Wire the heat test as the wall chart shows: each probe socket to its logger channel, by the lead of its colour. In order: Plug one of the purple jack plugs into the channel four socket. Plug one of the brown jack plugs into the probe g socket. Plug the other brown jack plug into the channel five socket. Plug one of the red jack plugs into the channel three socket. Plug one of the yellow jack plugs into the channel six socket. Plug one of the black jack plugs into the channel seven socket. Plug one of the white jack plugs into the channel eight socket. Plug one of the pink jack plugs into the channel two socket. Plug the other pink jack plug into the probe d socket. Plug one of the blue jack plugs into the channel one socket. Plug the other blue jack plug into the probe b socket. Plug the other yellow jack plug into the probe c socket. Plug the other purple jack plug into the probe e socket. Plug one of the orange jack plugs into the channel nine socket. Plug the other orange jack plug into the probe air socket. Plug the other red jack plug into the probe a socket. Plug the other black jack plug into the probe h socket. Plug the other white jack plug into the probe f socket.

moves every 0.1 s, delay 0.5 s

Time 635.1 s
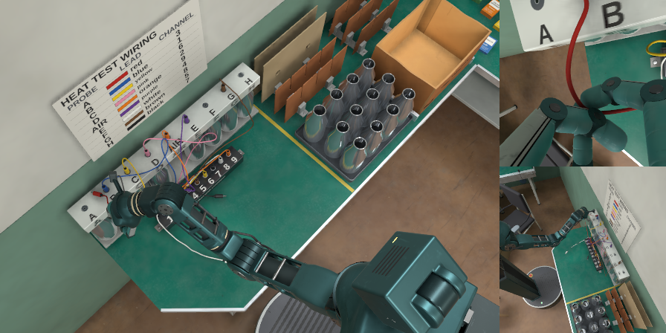C567 R413814340456590499590544505013t500529605i506504632m494504633e500806313

R499490497501493498500t500501502
R501493496501493497500
R503495496501493497500
R504496495501493498500t500499498
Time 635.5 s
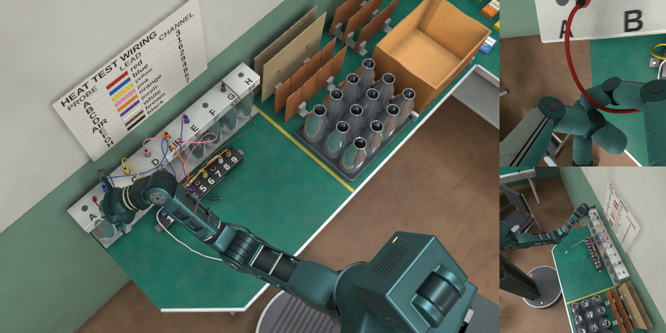C567 R411809339460591494590540516013t500529604i506504632m494504633e496799316

R504498495501493498500
R504498495501493497500
R504497495501493497500
R504497495501493497500
